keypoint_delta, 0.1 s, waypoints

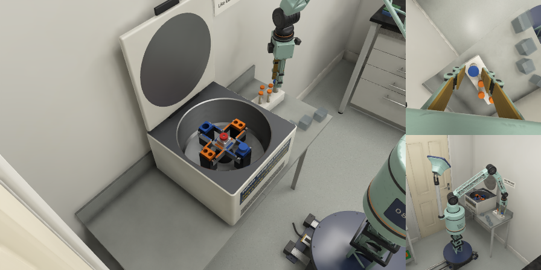R 303 1037 1209, 0 100 0, 5 0 -100, 53. Base. Camera 1167, -5 77 64, 100 6 0

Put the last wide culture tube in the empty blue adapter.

R500501500502499462498499538
